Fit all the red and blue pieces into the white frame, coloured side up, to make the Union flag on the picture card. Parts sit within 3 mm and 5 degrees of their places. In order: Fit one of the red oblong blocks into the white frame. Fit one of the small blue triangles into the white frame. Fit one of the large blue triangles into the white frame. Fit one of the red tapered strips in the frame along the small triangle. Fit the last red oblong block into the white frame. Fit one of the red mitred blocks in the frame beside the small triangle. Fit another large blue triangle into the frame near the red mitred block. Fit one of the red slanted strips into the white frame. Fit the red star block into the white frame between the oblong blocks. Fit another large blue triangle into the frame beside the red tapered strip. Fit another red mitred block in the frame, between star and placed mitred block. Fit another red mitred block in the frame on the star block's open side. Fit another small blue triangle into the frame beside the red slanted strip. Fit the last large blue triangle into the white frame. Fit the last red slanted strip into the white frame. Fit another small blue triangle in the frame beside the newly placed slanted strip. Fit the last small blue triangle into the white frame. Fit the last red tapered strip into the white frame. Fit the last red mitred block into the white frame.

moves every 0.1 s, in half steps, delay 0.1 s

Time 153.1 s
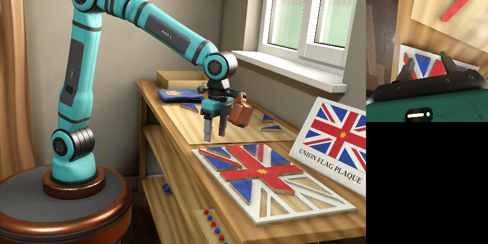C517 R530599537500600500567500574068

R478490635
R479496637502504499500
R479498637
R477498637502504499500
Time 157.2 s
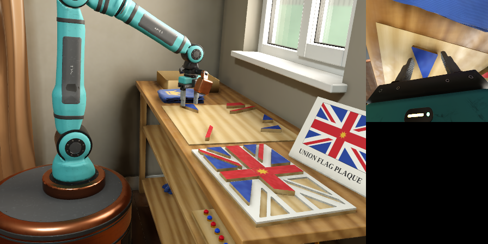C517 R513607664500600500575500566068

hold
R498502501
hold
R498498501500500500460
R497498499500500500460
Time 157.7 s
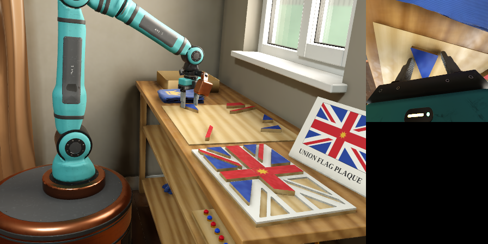C517 R513609664500600500575500566068

R497498499500500500460
R497498499500500500490
R497498499500500500490
R498498501500500500490
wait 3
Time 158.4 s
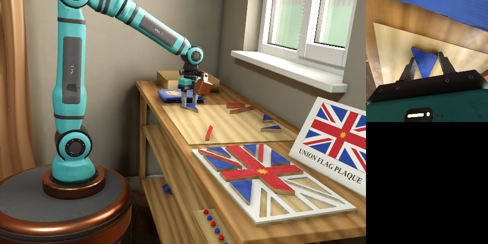C517 R513609664500600500575500566055

hold
R499490498
R499482498
R500470496
R502460490
R510454472
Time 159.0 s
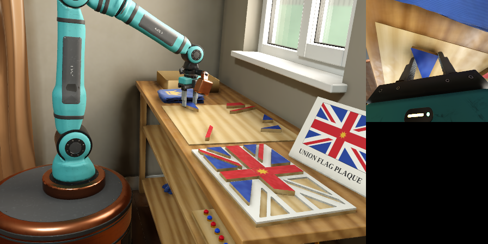C517 R513607664500600500575500566055

R519452451
R532458420
R542466396500498500500
R550478380
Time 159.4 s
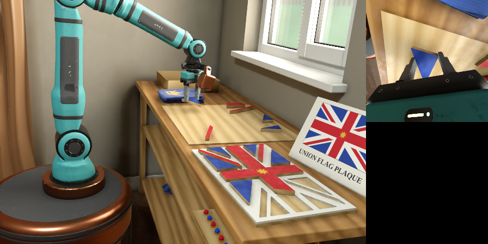C517 R515600657500600500575500566055

R551490373
R552496368497498499500
R553498368
R553498368497498499500
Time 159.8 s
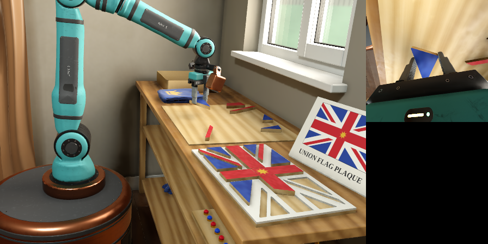C517 R524597637500600501574500567055

R553500368
R553498368499498498500
R553498368
R553498368497496499500
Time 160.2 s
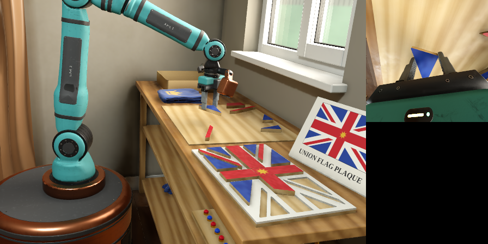C517 R533597615500600501573500568055

R553498368
R553500368
R552498368498498501500
R554498369
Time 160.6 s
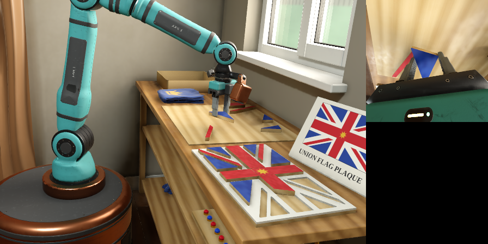C517 R542597593500600500572500569055

R554498369500498500500
R554498369499498498500
R552498368
R552498368497498499500
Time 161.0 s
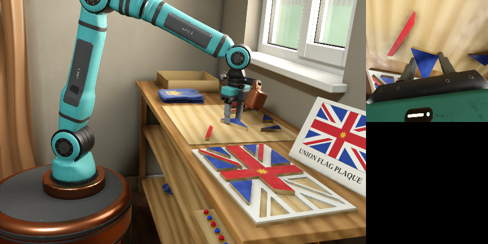C517 R551597572500600501572500570055

R553498368
R554498369498498501500
R554498369
R552498370499496498500
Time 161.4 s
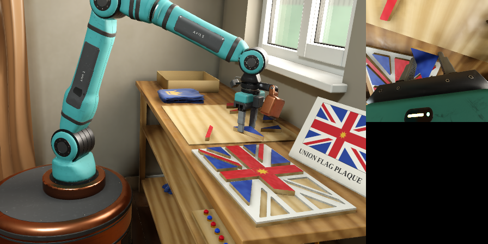C517 R560597550500600500571500571055

R552498370
R552498368
R552498370
R552498370498498501500
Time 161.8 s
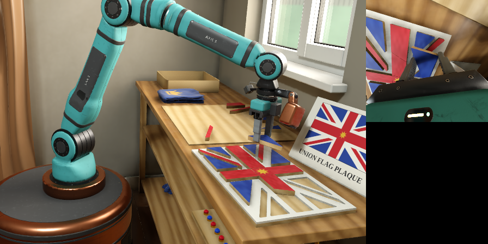C517 R568597528500600501570500572055

R552498370
R552500370
R551502373499498498500
R547506383499498498500
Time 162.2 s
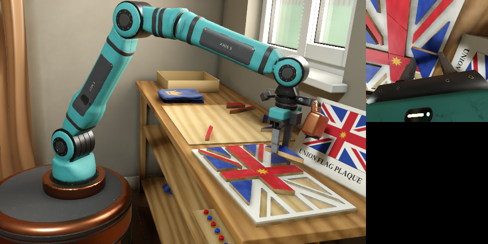C517 R577597507499600500569500572055

R541510394
R532514415500498500500
R524516434
R517516456
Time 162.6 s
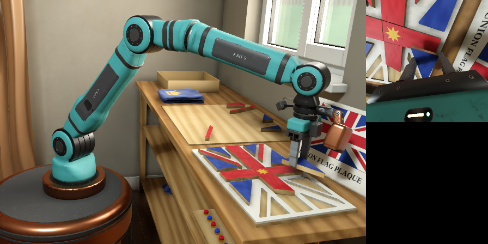C517 R584599490500600500568500573055

R509514475
R504510488
R500506496
hold
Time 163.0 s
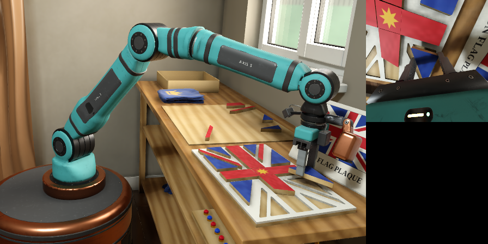C517 R587602482500600500568500573055

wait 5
R496496502
hold
hold
hold
hold
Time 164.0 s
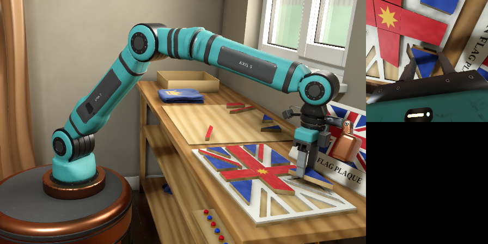C517 R587603482500600500568500573055

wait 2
R497502499499496498500
R497506499499494498500
R497512499
R497514499
R498516501
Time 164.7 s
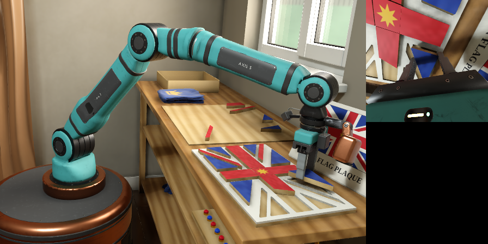C517 R587604482500600500566500575055

R496514502
R496510502
R496508502500500500510
R497504499500500500507
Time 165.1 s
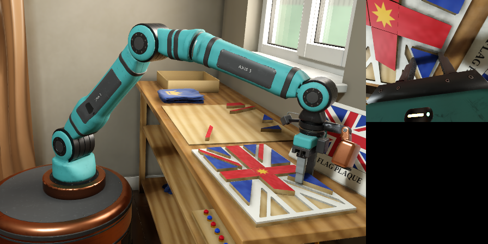C517 R587607482500600500566500575055

hold
hold
R498496501
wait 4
R498490501
R498482501
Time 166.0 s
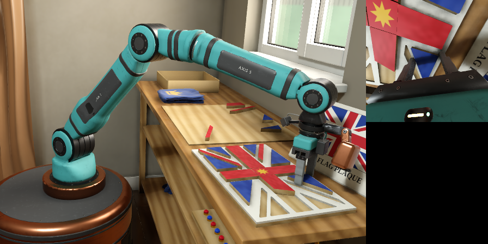C517 R587608482500600500566500575062

R497470503
R493460509500504500500
R485454528500512500500
R478454550500520500465
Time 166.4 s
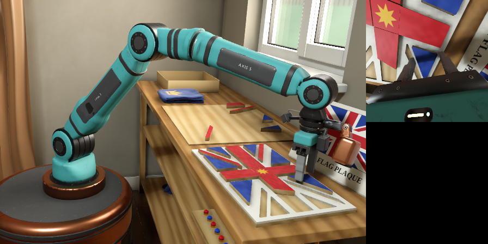C517 R587606482500600500566500575062

R466460581500528500500
R459468606500534500500
R455480622500536500500
R455488631500538500500
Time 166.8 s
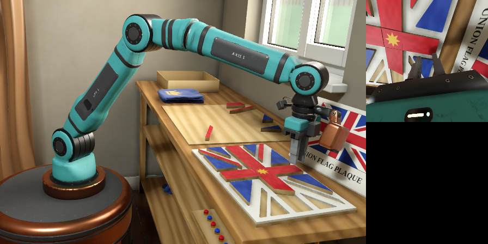C517 R584599491500600500574500567027

R455494633500538500500
R456496635500538500500
R458496634500536500500
R461496635500536500500
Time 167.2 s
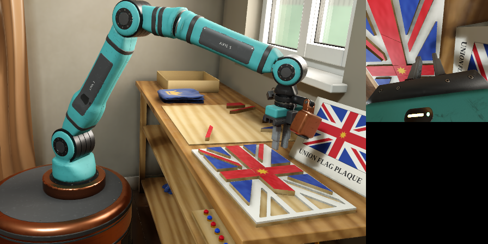C517 R577598513500600500587500549027

R463496636503536501500
R465496636503538501500
R467496635502538499500
R470496636500538500500
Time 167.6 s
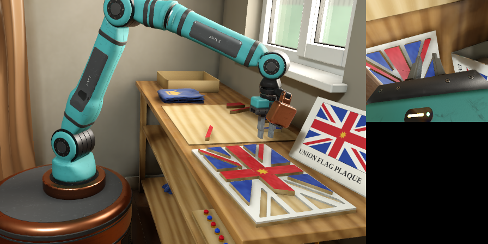C517 R570598538500600500596500527027

R470496638500536500500
R475496638500536500500
R477496637502536499500
R479498637502538499500
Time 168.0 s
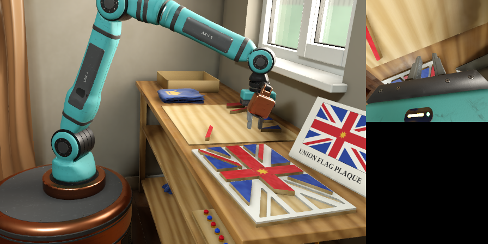C517 R566597558500600499600500508027

R481496638503538501500
R484498639503538501500
R486496640503536501500
R488496639500536500500
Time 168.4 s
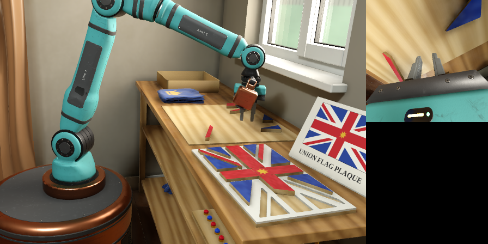C517 R563597580500600499599500486027

R490496638500536500500
R491498640500536500500
R495496640502536499500
R498496642502536499500
